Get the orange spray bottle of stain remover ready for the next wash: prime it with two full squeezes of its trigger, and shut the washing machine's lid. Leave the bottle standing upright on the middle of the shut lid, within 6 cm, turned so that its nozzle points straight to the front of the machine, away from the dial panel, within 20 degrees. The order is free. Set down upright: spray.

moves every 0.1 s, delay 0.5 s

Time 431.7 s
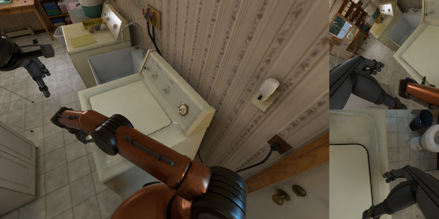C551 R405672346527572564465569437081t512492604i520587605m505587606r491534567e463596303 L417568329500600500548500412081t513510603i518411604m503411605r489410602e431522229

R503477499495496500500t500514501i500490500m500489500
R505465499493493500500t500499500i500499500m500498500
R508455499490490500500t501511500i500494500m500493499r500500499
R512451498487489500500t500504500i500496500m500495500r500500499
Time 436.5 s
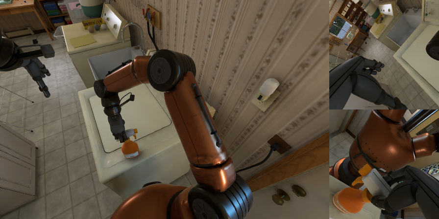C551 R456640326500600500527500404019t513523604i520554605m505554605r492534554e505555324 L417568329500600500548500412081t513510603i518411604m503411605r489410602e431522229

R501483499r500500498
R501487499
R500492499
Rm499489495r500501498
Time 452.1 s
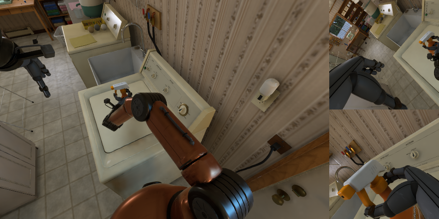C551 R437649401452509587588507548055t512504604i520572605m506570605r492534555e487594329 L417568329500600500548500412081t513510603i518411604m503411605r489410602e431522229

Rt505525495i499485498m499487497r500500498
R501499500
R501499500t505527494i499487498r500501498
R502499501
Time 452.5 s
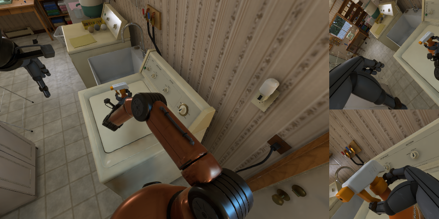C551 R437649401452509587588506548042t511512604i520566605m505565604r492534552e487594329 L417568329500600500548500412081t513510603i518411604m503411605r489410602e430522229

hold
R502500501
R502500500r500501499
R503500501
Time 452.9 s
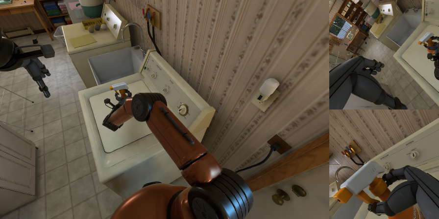C551 R437650401452509587588506548042t511510604i520565605m505563605r492534549e487594329 L417568329500600500548500412081t513510603i518411604m503411605r489410602e431522229

hold
hold
R501500500
hold
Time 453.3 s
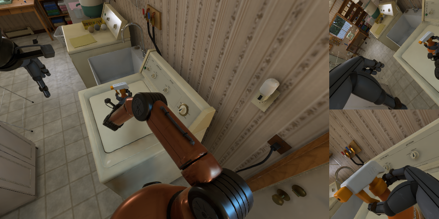C551 R438650402452508587588506548042t512510604i520565605m505564605r492535548e488594329 L417568329500600500548500412081t513510603i518411604m503411605r489410602e431522229

hold
hold
hold
hold
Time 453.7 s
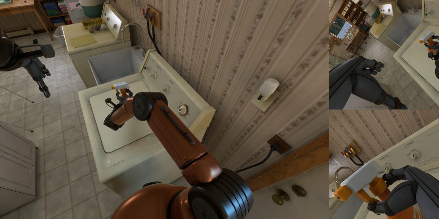C551 R439649402452508587588506548041t513510604i520565605m505563605r492536547e488593330 L417568329500600500548500412081t513510603i518411604m503411605r489410602e431522229

hold
hold
R500501500499500501500t502513499i499493499m500494499
R499501499t499500500i500499500m500499500
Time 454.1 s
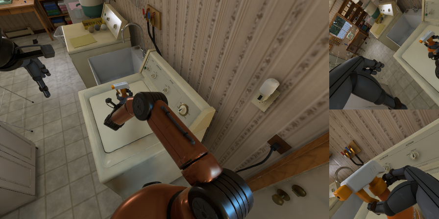C551 R439649402452509587588506548041t513510604i520565605m505563605r492536547e488593330 L417568329500600500548500412081t513510603i518411604m503411605r489410602e431522229

R498501499t500498500i500502500m500502500
R498501499t500498500i500504500m500504500
R499501499t501498500i500509500m500510500r500499502
R499501499t500488499i499521499m499523499r500499504
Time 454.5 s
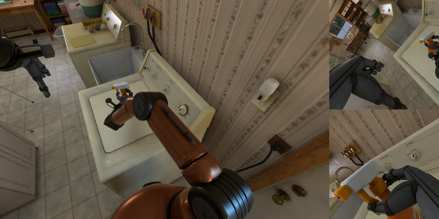C551 R439650402452509587588507548041t513510604i520565605m505563605r492536547e488593330 L417568329500600500548500412081t513510603i518411604m503411605r489410602e431522229

R499500499t500485497i499520497m500526498r500498505
R498499499t500486496i499510498m500514499r500499505
R498499499t500494498i500501500m500502500r500500504
R498499499t500501501m500497501
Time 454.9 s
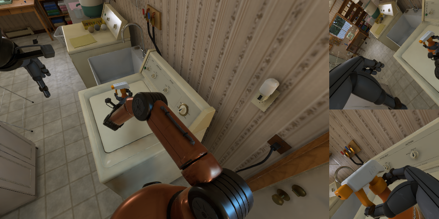C551 R438650402452509587588507548057t513500604i521571605m505569605r492535547e488594330 L417568329500600500548500412081t513510603i518411604m503411605r489410602e431522229

R498499499t500504502r500500502
Rt500505502
R501499497
R503498494
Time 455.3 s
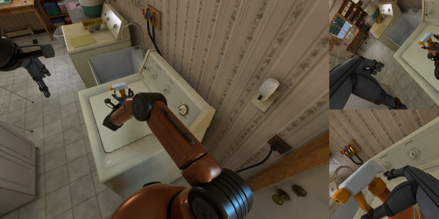C551 R437650401452509587588508547081t513485601i519587605m505592605r492533553e487594329 L417568329500600500548500412081t513510603i518411604m503411605r489410602e431522229

R506498489
R508498485
R511495480
R514492475
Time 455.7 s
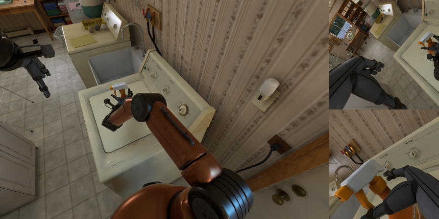C551 R437650401452509587588508547081t513489603i520589604m505590605r492534555e487594329 L417568329500600500548500412081t513510603i518411604m503411605r489410602e431522229

R516489470
R518486467
R519485466
R517485468
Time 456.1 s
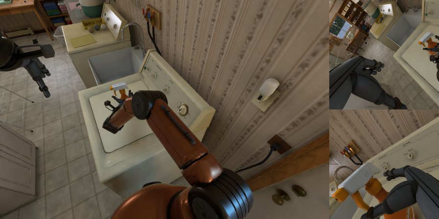C551 R440649395452509587588508548081t513489603i520589604m505590605r492534556e489589330 L417568329500600500548500412081t513510603i518411604m503411605r489410602e431522229

R513488476
R508493485
R504497493
hold
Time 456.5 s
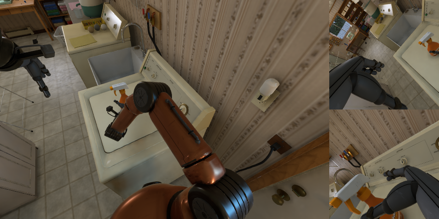C551 R447644382452509587587507548081t513489603i520589604m505590605r492534556e492579330 L417568329500600500548500412081t513510603i518411604m503411605r489410602e431522229

hold
hold
hold
hold
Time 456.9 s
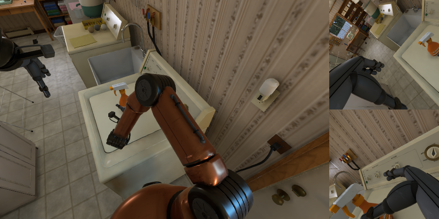C551 R452640373452509587587507548081t513489603i520589604m505590605r492534556e494574329 L417568329500600500548500412081t513510603i518411604m503411605r489410602e430522229

hold
hold
hold
hold
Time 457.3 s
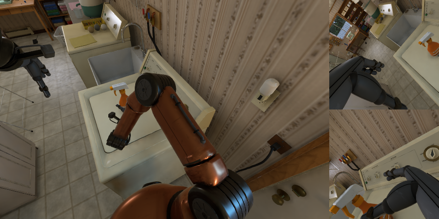C551 R452640373452509587588507548081t513489603i520589604m505590605r492534556e494574329 L417568329500600500548500412081t513510603i518411604m503411605r489410602e431522229

hold
hold
hold
hold
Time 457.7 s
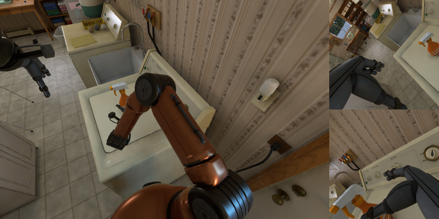C551 R452640373452509587588507548081t513489603i520589604m505590605r492534556e494574329 L417568329500600500548500412081t513510603i518411604m503411605r489410602e431522229

hold
hold
hold
hold
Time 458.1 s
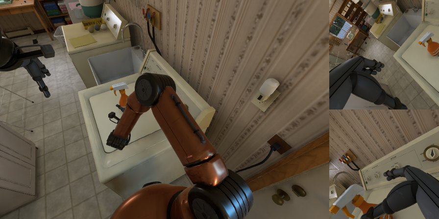C551 R452640373452509587588507548081t513489603i520589604m505590605r492534556e494574329 L417568329500600500548500412081t513510603i518411604m503411605r489410602e431522229

hold
hold
hold
hold
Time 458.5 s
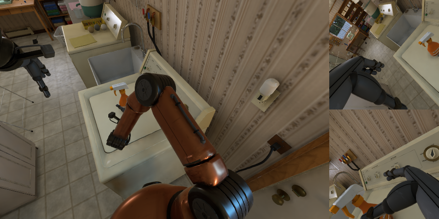C551 R452640373452509587588507548081t513489603i520589604m505590605r492534556e494574329 L417568329500600500548500412081t513510603i518411604m503411605r489410602e431522229

done
